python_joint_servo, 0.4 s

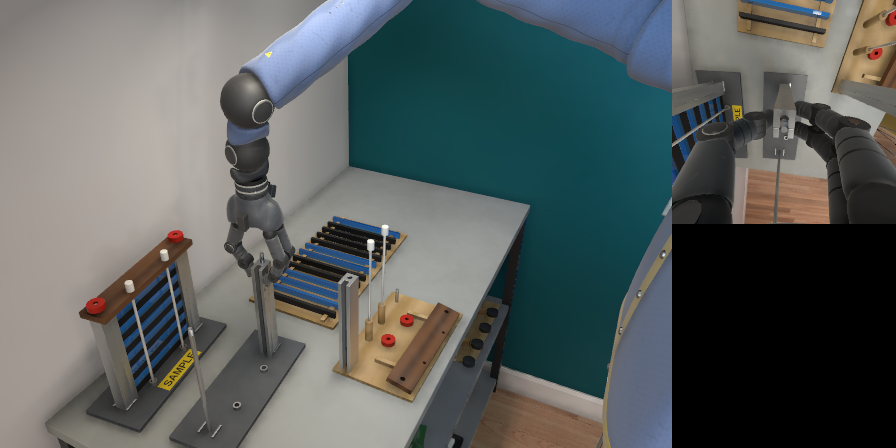R joints 105 23 -126 95 -61 10 -25, 808 -125 228, 1 -2 -100, -99 -10 -1, 19, tips 0 -21 176, 15 21 178, -15 20 177. Torso joints 866. Base. Camera 218 637 907, 41 -75 -52, -88 -47 -2
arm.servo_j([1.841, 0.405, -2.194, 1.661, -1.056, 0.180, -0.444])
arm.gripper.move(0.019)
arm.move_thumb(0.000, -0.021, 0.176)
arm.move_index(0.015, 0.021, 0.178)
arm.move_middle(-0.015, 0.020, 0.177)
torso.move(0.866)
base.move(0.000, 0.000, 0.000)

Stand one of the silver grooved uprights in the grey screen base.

arm.servo_j([1.834, 0.409, -2.185, 1.661, -1.063, 0.177, -0.403])
arm.gripper.move(0.005)
arm.move_thumb(0.000, 0.001, 0.167)
arm.move_index(0.015, 0.001, 0.170)
arm.move_middle(-0.015, 0.001, 0.169)
